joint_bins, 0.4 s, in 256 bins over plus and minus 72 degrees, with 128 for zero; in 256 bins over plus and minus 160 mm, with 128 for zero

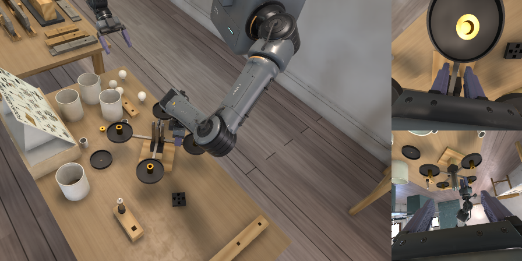R joints 78 61 -97 89 -62 45 14, 435 -253 390, -25 74 -62, -95 -31 0, 94. L joints 54 34 -105 110 -64 -39 135, 266 137 161, -1 0 -100, 42 91 -1, 31. Torso joints 602. Base. Camera 557 813 1145, -30 -56 -77, -93 34 12

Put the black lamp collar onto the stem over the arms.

128 128 128 128 128 128 128 255 134 153 132 139 129 136 117 213 128 128 128 128
